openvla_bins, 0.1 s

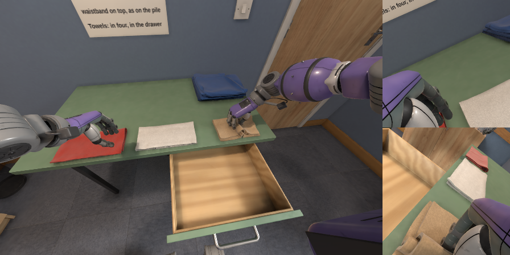R 206 -7 597, -1 66 76, -98 14 -13, 8, tips 14 30 125, 21 53 126, 4 53 126, -12 48 122. L -254 31 408, 20 55 81, 15 80 -58, 33, tips 15 -23 124, 21 -70 125, 4 -71 125, -13 -71 122. Base. Head -9 49. Camera 1244, 0 -66 -75

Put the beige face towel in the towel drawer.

128 126 125 128 128 128 0 128 128 128 128 128 128 128 128 128 128 128 128 128 128 128 128 128 128 88 128 128 128 128 128 128 128 128 128 128 128 128 128 128 128 128 128
